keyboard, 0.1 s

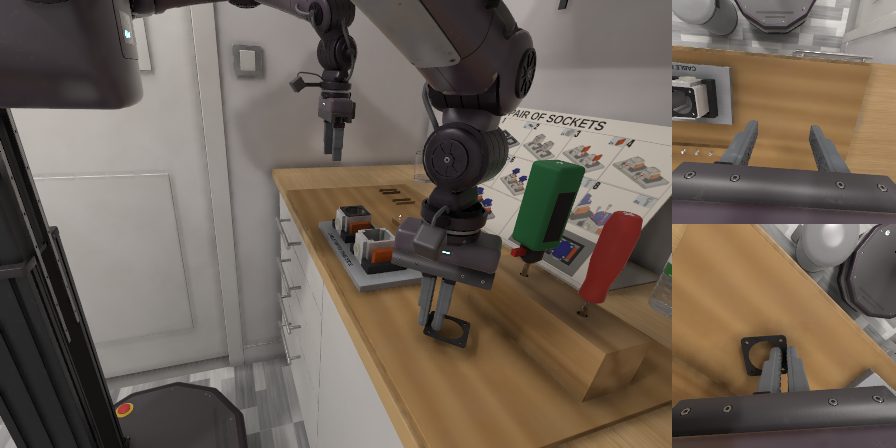R 136 276 340, 0 100 0, -90 0 44, 7. L -1 166 782, -1 100 0, -29 0 96, 60. Base. Camera 317, 2 41 91, 100 -5 0

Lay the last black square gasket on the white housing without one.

R> a5 r10 w19 q5 x7
